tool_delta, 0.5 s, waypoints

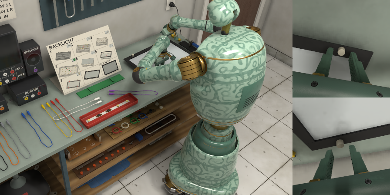R 195 1242 2010, -34 87 37, -74 1 -68, 33. L 157 1246 1640, -1 100 1, -73 0 -68, 33. Base. Camera 1314, 4 67 74, 100 -6 0

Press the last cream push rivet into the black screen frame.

R509500516500500500500 L500500517500500499500 B500499500
